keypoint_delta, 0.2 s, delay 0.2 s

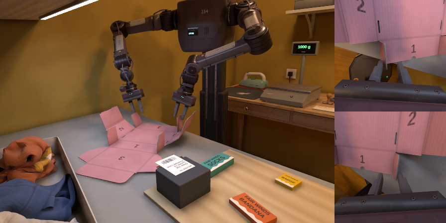R -175 366 1219, 24 95 -17, -94 27 21, 34. L 45 367 1127, -29 96 4, -81 -27 52, 34. Base. Camera 442, -1 29 96, 100 4 0

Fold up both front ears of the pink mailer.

R537518488508491491518495488 L466518518486491498476495503 B500500500
